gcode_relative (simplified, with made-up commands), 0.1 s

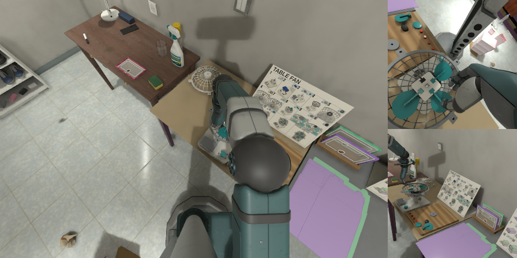R 75 613 208, 28 45 -85, -37 -77 -53, 35, tips 15 22 124, 21 71 125, 4 71 125. Base. Head 90 65. Camera -60 234 884, 0 42 -91, 100 0 0

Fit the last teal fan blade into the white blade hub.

G91 G1 X0.0 Y0.3 Z6.7 A0.0 B0.0 C0.0 S28.9
M100 (thumb) 0.3 5.2 0.0
M100 (index) 0.1 -3.2 0.3
M100 (middle) -0.2 -5.3 0.2
